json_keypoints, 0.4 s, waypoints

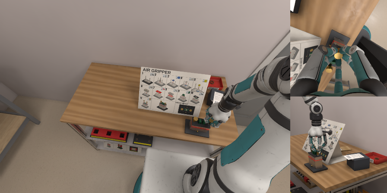R 407 -120 140, 0 0 -100, -86 52 0, 20, tips 0 -17 147, 16 -5 146, 10 14 147, -11 15 146, -17 -6 146. Base. Camera 13 198 867, 56 9 -82, 16 -99 0
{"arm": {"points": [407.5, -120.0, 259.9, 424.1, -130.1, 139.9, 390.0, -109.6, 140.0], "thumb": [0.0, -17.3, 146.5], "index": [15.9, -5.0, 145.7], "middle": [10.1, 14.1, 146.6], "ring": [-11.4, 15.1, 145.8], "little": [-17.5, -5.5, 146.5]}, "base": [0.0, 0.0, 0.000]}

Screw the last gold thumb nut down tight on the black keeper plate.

{"arm": {"points": [408.0, -120.5, 258.3, 418.4, -126.8, 138.3, 397.0, -113.9, 138.4], "thumb": [0.0, -2.0, 137.7], "index": [-3.2, 1.0, 133.4], "middle": [-6.6, -5.0, 131.5], "ring": [1.7, -1.9, 133.3], "little": [5.5, -0.2, 132.4]}, "base": [0.0, 0.1, 0.000]}
